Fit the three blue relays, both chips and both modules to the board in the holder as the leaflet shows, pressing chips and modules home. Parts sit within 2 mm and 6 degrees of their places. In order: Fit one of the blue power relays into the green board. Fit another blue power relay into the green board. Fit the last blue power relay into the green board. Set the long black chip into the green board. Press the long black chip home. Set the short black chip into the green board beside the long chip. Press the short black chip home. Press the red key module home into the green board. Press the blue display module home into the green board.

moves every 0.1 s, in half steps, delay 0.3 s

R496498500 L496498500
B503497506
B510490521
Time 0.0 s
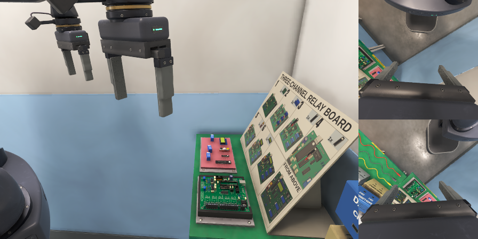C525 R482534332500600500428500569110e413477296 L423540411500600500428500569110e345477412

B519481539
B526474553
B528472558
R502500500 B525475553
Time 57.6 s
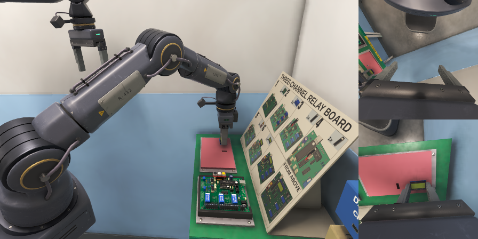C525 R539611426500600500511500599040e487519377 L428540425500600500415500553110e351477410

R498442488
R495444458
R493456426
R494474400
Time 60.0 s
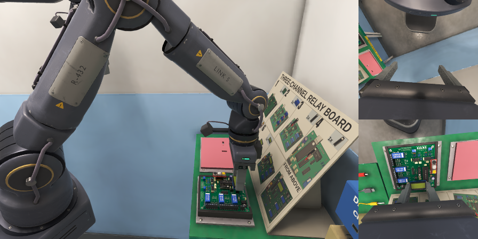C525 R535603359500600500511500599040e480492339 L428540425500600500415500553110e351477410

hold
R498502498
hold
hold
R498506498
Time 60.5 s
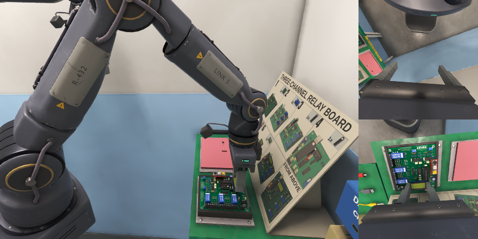C525 R535604359500600500511500599040e480493339 L428540425500600500415500553110e351477410

R498510498
R498514498
R498516498
R498520498
R498524498
R498528498
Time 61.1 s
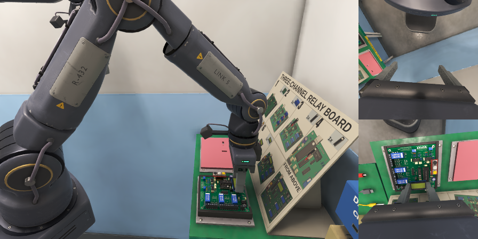C525 R535604359500600500511500599040e481493339 L428540425500600500415500553110e351477410

R498530498
hold
hold
R498530498
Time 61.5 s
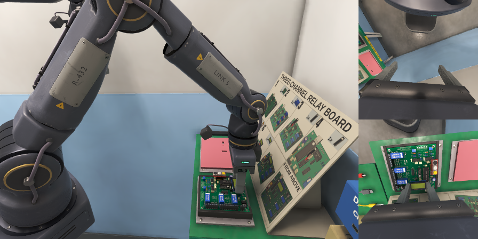C525 R535605359500600500511500599040e481493339 L428540425500600500415500553110e351477410

R498528498
hold
hold
R498514498
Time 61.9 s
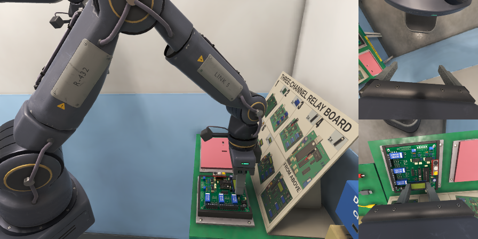C525 R535606359500600500511500599040e482494340 L428540425500600500415500553110e351477410

R498502498500500500510
R498498498500500500506
hold
hold
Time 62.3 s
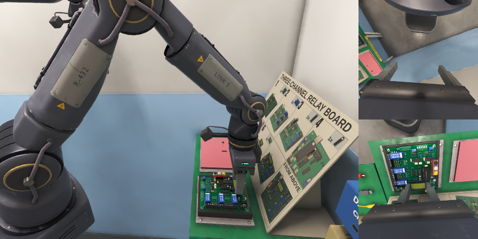C525 R535606359500600500511500599040e482494340 L428540425500600500415500553110e351477410

hold
hold
hold
hold
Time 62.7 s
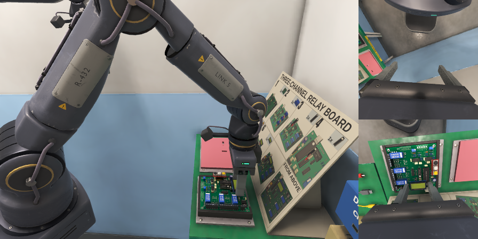C525 R535606359500600500511500599050e481494340 L428540425500600500415500553110e351477410

hold
R498484500
R496466500502500498540
R496448500502500498540
R492436500500500500540
R482426500500500500540
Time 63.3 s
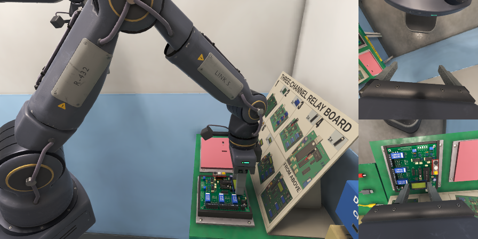C525 R535604359500600500511500599046e481493339 L428540425500600500415500553110e351477410

R466420501500500500536
R452430501
R446442501
R452458501
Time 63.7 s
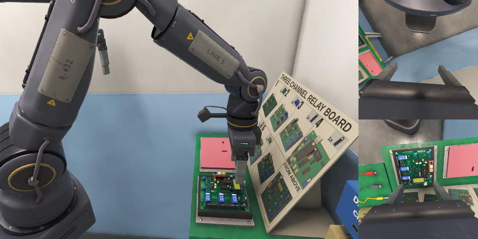C525 R533591359500600501511499599086e474488336 L428540425500600500415500553110e351477410

R460468501
R476484500
hold
hold
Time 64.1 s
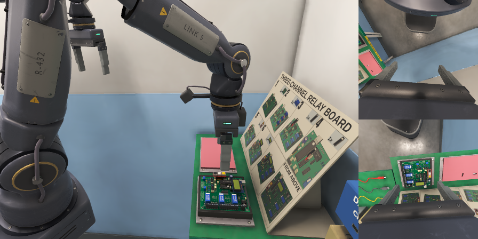C525 R523580359500600500511499599101e463481329 L428540425500600500415500553110e351477410

hold
hold
hold
hold
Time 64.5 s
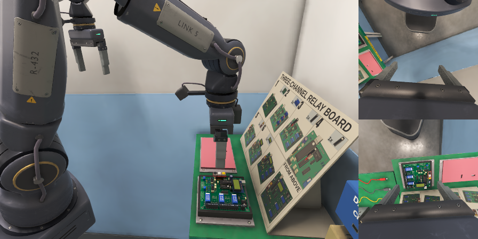C525 R521579359500600500511500599101e461480327 L428540425500600500415500553110e351477410

hold
hold
hold
hold
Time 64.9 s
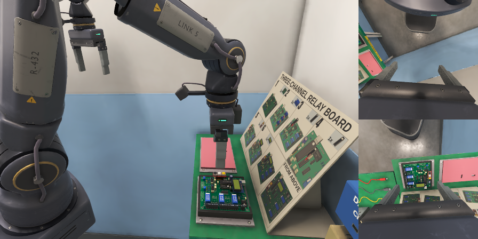C525 R521579359500600500511500599101e461480327 L428540425500600500415500553110e351477410

hold
hold
hold
hold
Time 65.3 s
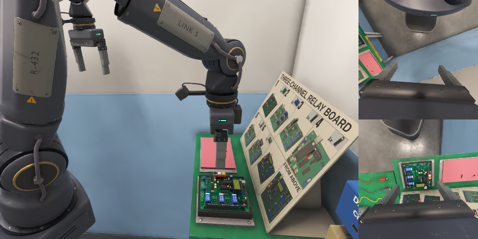C525 R521579359500600500511500599101e461480328 L428540425500600500415500553110e351477410

done
